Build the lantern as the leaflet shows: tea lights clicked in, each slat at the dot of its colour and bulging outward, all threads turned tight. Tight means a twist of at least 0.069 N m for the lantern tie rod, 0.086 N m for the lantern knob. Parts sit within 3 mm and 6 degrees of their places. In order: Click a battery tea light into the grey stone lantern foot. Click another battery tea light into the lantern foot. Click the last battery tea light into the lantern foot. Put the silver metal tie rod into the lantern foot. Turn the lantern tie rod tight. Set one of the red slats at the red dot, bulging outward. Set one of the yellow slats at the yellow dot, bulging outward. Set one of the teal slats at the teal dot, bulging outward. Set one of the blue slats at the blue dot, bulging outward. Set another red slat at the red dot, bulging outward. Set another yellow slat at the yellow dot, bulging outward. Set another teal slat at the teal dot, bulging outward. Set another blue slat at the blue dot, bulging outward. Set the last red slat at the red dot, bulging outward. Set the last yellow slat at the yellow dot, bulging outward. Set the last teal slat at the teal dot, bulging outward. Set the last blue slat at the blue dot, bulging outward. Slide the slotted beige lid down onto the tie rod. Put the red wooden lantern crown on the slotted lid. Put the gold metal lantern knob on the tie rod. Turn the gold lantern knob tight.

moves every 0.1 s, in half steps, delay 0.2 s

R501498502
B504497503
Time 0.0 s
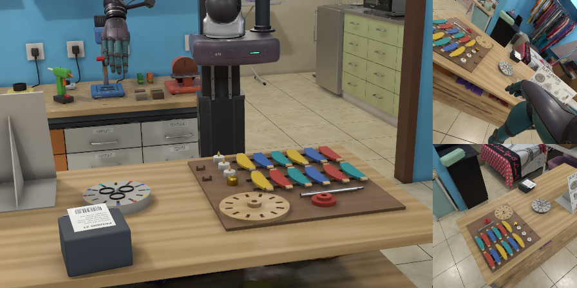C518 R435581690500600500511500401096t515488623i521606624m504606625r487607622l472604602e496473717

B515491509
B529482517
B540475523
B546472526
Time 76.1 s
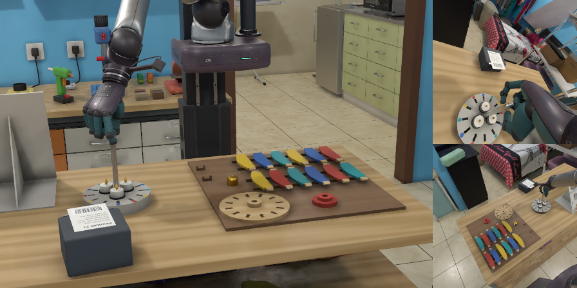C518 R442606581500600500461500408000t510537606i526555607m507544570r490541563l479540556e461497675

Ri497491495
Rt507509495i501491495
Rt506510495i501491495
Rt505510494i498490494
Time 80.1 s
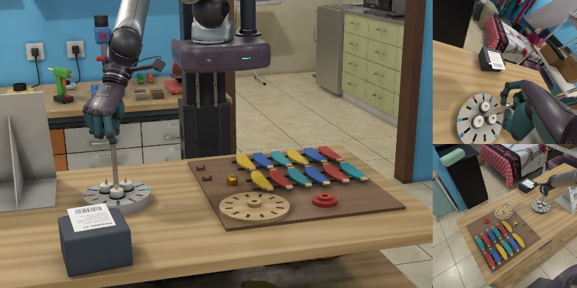C518 R442606581500600500461500408000t510538605i526554608m507544570r490541563l479540556e461497675

Rt508508496
Rt508508495
Rt508509495
Rt508510494
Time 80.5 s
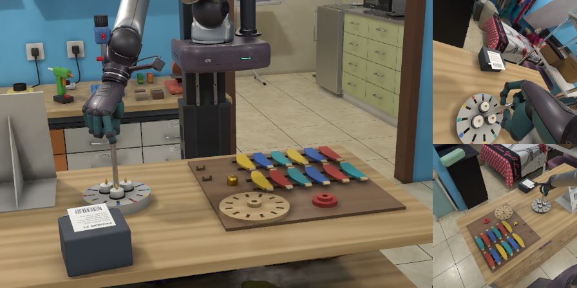C518 R442606581500600500461500408000t512537606i527554608m507544570r490541563l479540556e460497675

Rt508510494i494492494
hold
hold
Rt503508495i498492495
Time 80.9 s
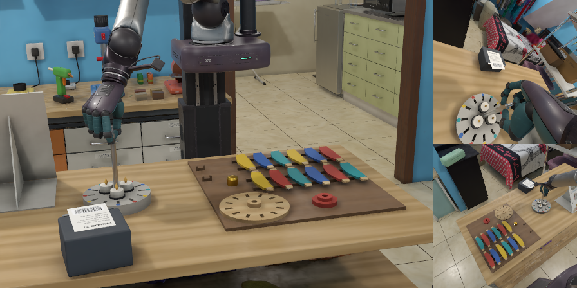C518 R442606581500600500461500408000t516536607i524556609m507544570r490541563l479540556e460497675

Rt501502498i498499498
Rt501497499i498504499
Ri499505500
hold
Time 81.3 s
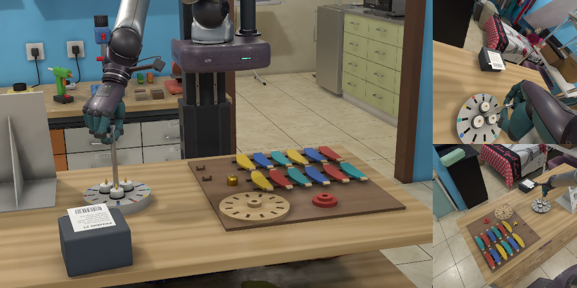C518 R442606581500600500461500408002t518534606i518559608m507544570r490541563l479540556e460497675

Rt500499500
Rt499500500i501500500
Rt500501500i500499500
Rt500499501i500501500m500500502r500500501
Rt499498501i499501499m500499504r500500502l500499503
Rl500498503
Rt499504501i500495500r500499503l500499503
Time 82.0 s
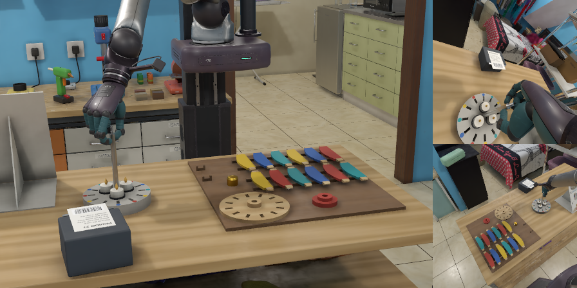C518 R442606581500600500461500408006t519532606i518562608m507544571r490541563l479540556e461497675

Rt500505500
Ri501495500
Rt500498500i501494500
Rt500500498i501497498r500500499
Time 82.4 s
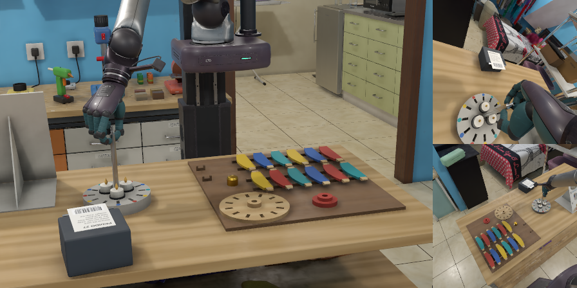C518 R442606581500600500461500408002t517534607i518559608m507543574r490541566l478539559e461497675

Rt501505497i501494496m500500497r500500497l501501498
Rt501509495i501492494
Rm500500497r500500497l501501497
Rt501509496i502491495m500500497r500500497
Rm500500497l500500498
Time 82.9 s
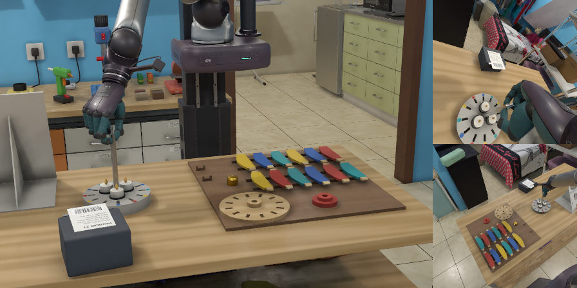C518 R442606581500600500461500408001t518535605i518557608m507543571r490540563l479540557e460497675

Rm500500497r500500497l500500498
Rm500500497l500500498
hold
Rm500500497r500501497l500501498
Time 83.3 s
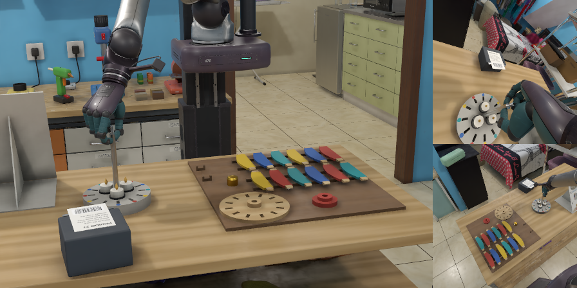C518 R442606581500600500461500408000t518535606i519557608m507544567r490540560l479540554e461497675

hold
hold
Rm500501498r500501498l500501498
hold
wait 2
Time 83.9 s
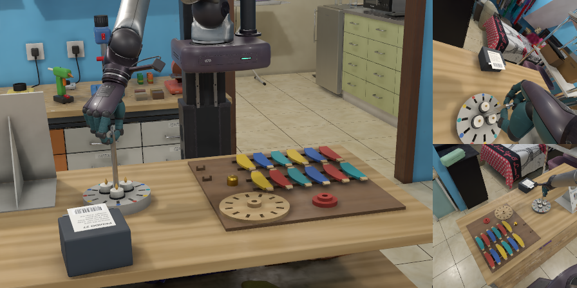C518 R442606581500600500461500408001t518535606i519557608m507544563r490542557l478542551e461497675

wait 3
Rt501507497i501494497m500500501r500500501l500500501
Rt500499499i500503499m500500502r500499502
Rt500497500i501505500m500500503l500499502
Rt497498500i503504500r500499502
Rt493500500i506500500m500500502r500500502l501499502
Rt491502500i508497500m500500502r500500502
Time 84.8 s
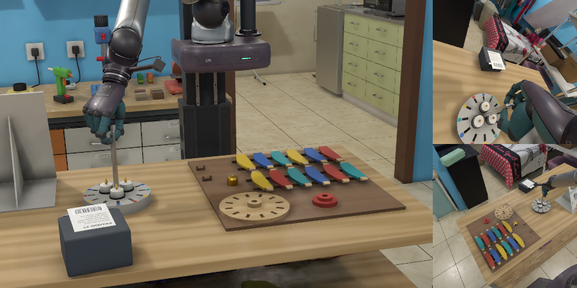C518 R442606581500600500461500408005t517533606i520561608m507545565r490541558l478541553e461497675

Rt493502500i506496500r500500502
Rt498504499i501494499m500500502l500500501
Rt504508498i496491497r500500501
Rt508512496i494489495r500500501l500500501
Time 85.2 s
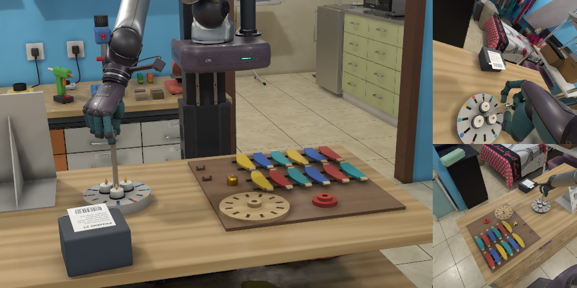C518 R442606581500600500461500408001t509535605i528557608m507545567r490541560l479541554e461497675

Rt508508498
Rt508508497
Rt508508496i494491494m500500501
Rr500500501
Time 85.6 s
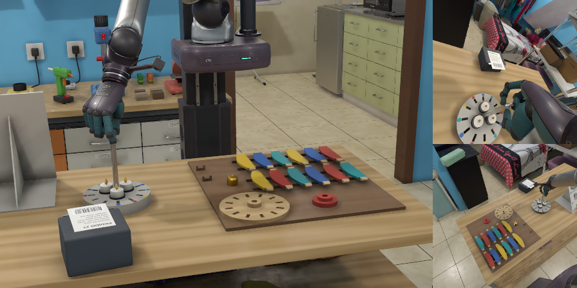C518 R442606581500600500461500408000t511538606i527555608m507545568r490541561l478541555e460497675

Rt508509494l500500501
Ri499491494
Rt506511493
Rt505512494
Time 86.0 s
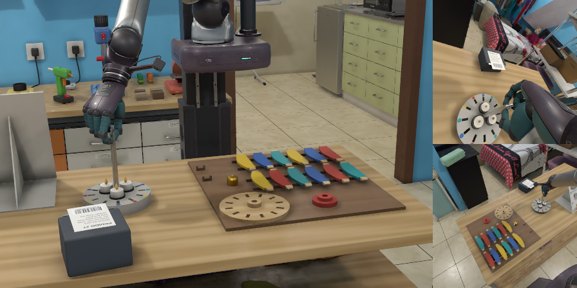C518 R442606581500600500461500408001t517535606i519557609m507545569r490541562l478541556e460497675

Ri502490495
Rt501500500i500501500
Rt501498500i500503500
Rt501497499i500505499
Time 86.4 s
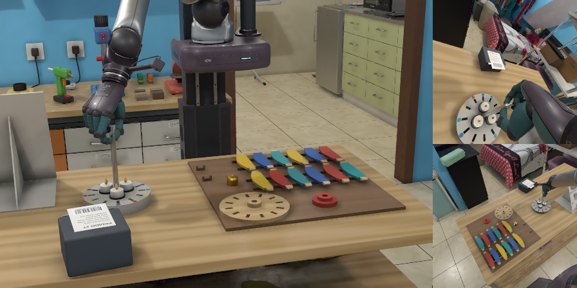C518 R442606581500600500461500408001t520535606i518557608m507545569r490541562l478541556e460497675

Rt498498499i501503499
Rt494499500i505501500
Rt489501500i508498500
Rt489502500i509496500
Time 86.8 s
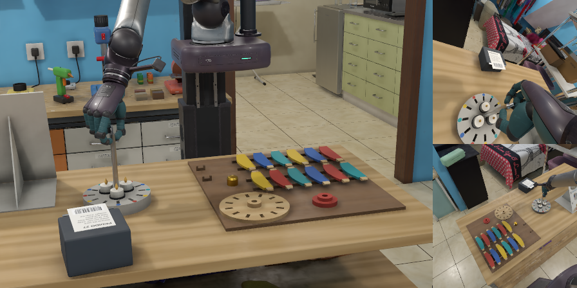C518 R442606581500600500461500408005t519533605i519562607m507545569r490541562l478541556e461497675

Rt494504500i504495500
Rt501507499i498492498
Rt507511497i494489496
Rt508511496i494489495
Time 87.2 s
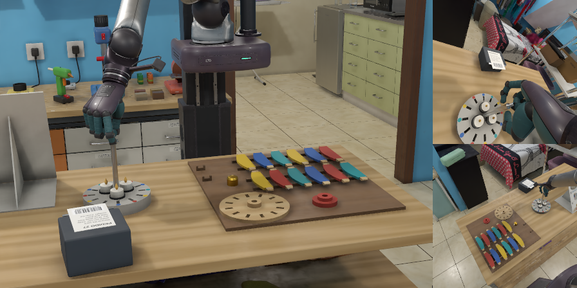C518 R442606581500600500461500408000t508536606i528557608m507545569r490541562l478541556e461497675

Rt508508496i495492495
Rt508508495
Rt509509495i496491494
hold
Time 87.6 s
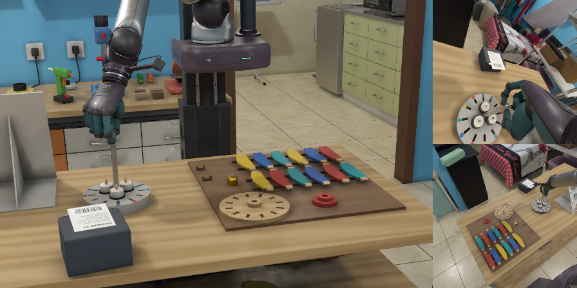C518 R442606581500600500461500408000t512537607i524556609m507545569r490541562l478541556e461497675

Rt507510494
hold
Rt506511494i496490494
Rt506511494
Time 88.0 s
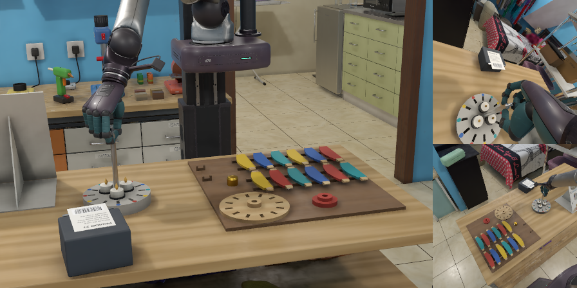C518 R442606581500600500461500408000t515536607i524556609m507545569r490541562l478541556e460497675

hold
Rt502499499i500502499
Rt502497499i500505499
Rt500497499
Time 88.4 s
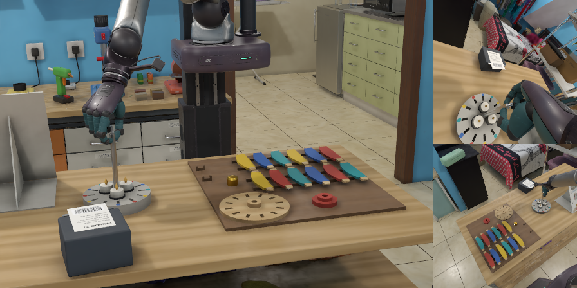C518 R442606581500600500461500408001t520535606i518557609m507545569r490541562l478541556e460497675

Rt495499500i503503500
Rt491500500i508499500
Rt489502500i510497500
Rt492503500i506495500
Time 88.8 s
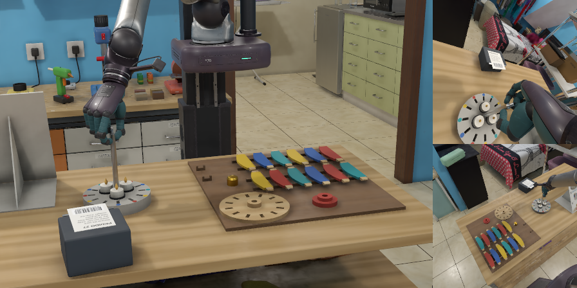C518 R442606581500600500461500408005t517533606i520562608m507545569r490541562l478541556e461497675

Rt498506499i500493499
Rt505509497i495490496
Rt508511496i494489495
Rt508508497
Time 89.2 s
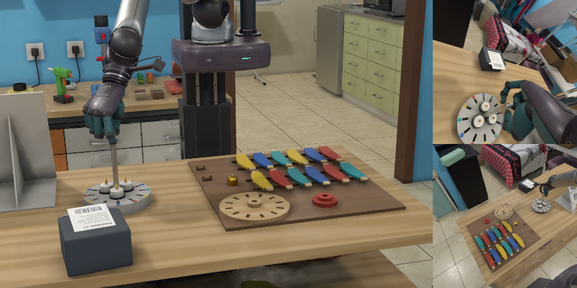C518 R442606581500600500461500408000t509538605i526555607m507545569r490541562l478541556e461497675

Rt508508497
Rt508508496
Rt508508495i494491494
Rt508509494i494491493
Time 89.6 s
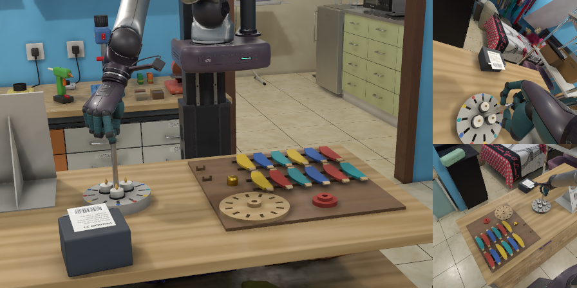C518 R442606581500600500461500408000t512537607i527555609m507545569r490541562l478541556e460497675

Rt508510493
Ri500490494
Rt505512493
Rt504512494
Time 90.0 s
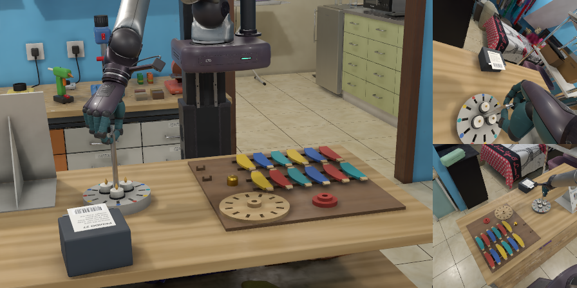C518 R442606581500600500461500408001t518535606i518557609m507545569r490541562l478541556e460497675

Rt501499499i499501499
Rt501498499i498504499
Rt501497499i498505499
Rt498498500i501503500
Rt493500500i506500500
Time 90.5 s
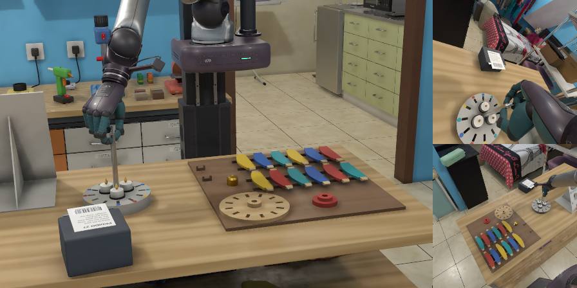C518 R442606581500600500461500408003t520534606i519559608m507545569r490541562l478541556e460497675

Rt489502500i509497500
Rt490502500i509496500
Rt496504500i504495499
Rt503508498i498492497
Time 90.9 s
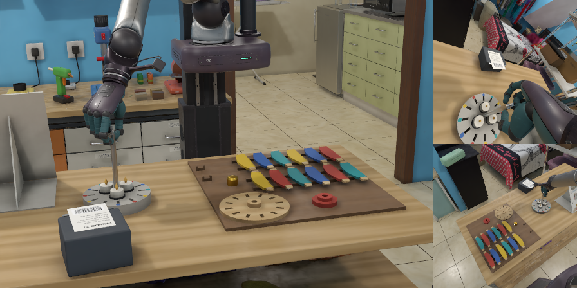C518 R442606581500600500461500408004t511534605i525560608m507545569r490541562l478541556e461497675

Rt507511496i493489495
Rt508509497i494491496
Rt508508497
hold
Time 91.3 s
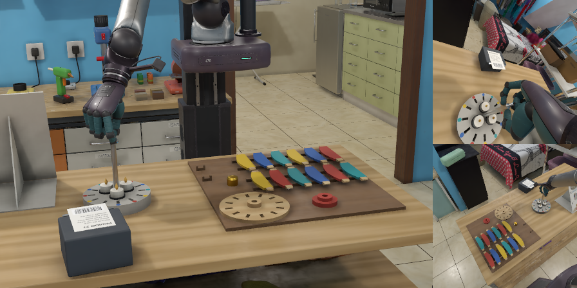C518 R442606581500600500461500408000t510538605i526555607m507545569r490541562l478541556e461497675

Rt507509495
hold
Rt507510494i497490494
hold
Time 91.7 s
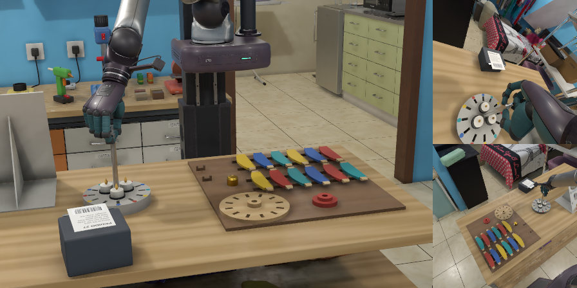C518 R442606581500600500461500408000t515536607i524557609m507545569r490541562l478541556e460497675

Rt506511493
hold
Rt501500499i498500499
Rt501499499i498503500
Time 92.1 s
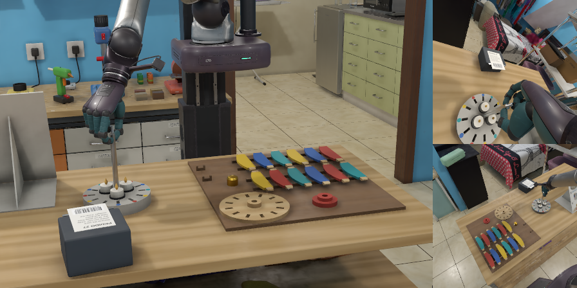C518 R442606581500600500461500408000t519535607i520557609m507545569r490541562l478541556e460497675

Rt501497499i498505500
Rt499498499i500504499
Rt495499500i504502500
Rt490501500i508498500
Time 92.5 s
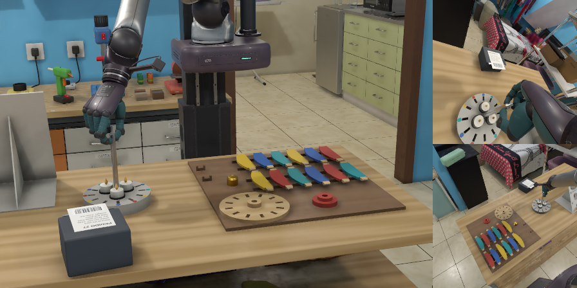C518 R442606581500600500461500408004t520534606i518560608m507545569r490541562l478541556e460497675

Rt489502500i510496500
Rt493503500i506495499
Rt500506499i500493498
Rt506510497i494490496
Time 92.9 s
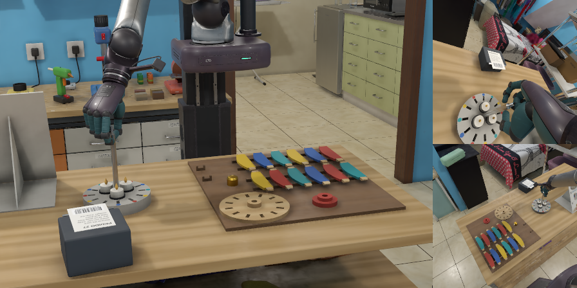C518 R442606581500600500461500408004t511534605i526560608m507545569r490541562l478541556e461497675

Rt508512496i493489495
Rt508508497i495491496
Rt508508496i497491495
Rt507509495i499491495
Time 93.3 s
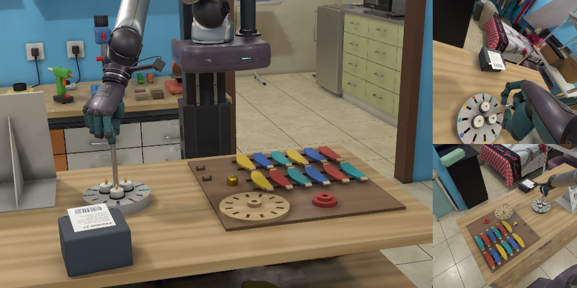C518 R442606581500600500461500408000t510537606i524556608m507545569r490541562l478541556e461497675

Rt507509494i498491494
Rt506510494i498490494
Rt506510494
Rt506511494
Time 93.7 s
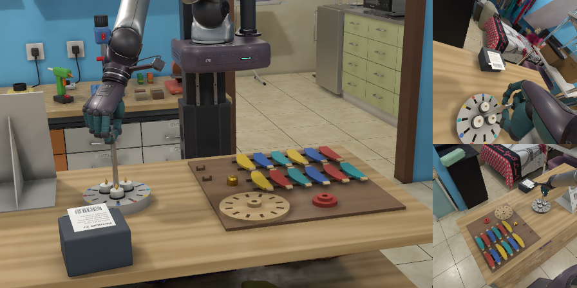C518 R442606581500600500461500408000t515536607i523557609m507545569r490541562l478541556e461497675

hold
hold
Rt502499499i497502499
Rt502498499i496505499
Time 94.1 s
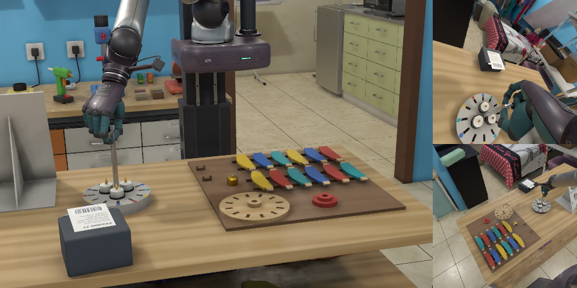C518 R442606581500600500461500408000t518535606i522557609m507545569r490541562l478541556e460497675

Rt501497499
Rt497498500i502503500
Rt492500500i507500500
Rt489502500i510497500
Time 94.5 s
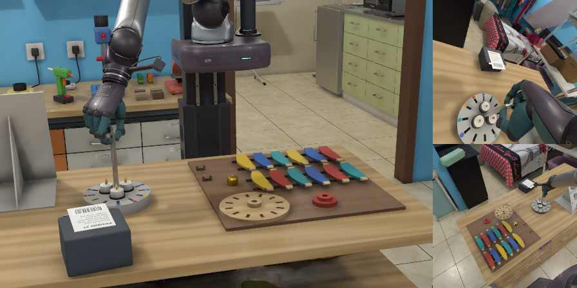C518 R442606581500600500461500408005t520533605i518561608m507545569r490541562l478541556e461497675

Rt491503500i507496500
Rt497505499i502494499
Rt504509498i496491497
Rt507511496i493488495
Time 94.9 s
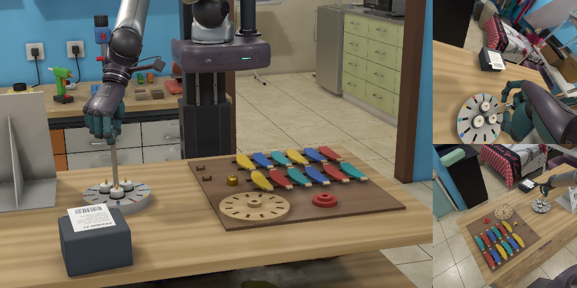C518 R442606581500600500461500408003t510534606i528559608m507545569r490541562l478541556e461497675

Rt508508498i495491496
Rt508508496i496491495
Rt508509495
Ri495491494
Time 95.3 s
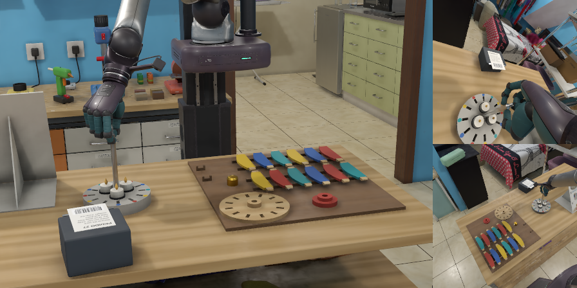C518 R442606581500600500461500408000t511537606i525556609m507545569r490541562l478541556e461497675

Rt507509494
hold
Rt508510494
Rt507511494i496491494
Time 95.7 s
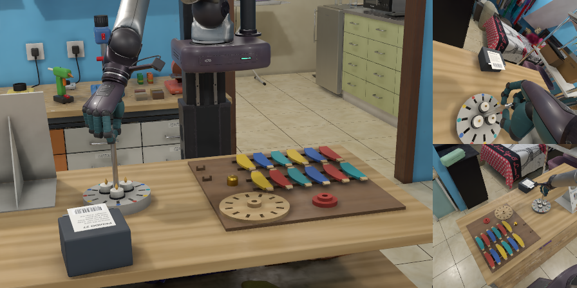C518 R442606581500600500461500408000t514536607i525556609m507545569r490541562l478541556e460497675

hold
Rt502499499i495501499
Rt502498499i498503499
Rt501497499i499505500
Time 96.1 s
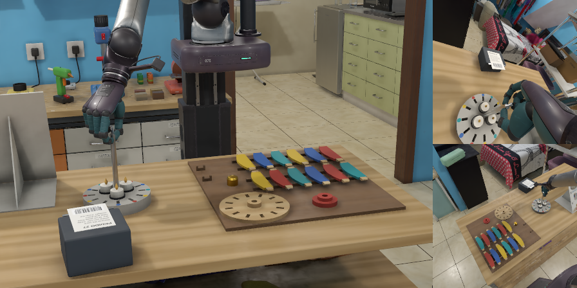C518 R442606581500600500461500408001t518535606i520557609m507545569r490541562l478541556e460497675

Rt499498500i501504500
Rt494500500i505501500
Rt490501500i509498500
Rt489502500i509496500
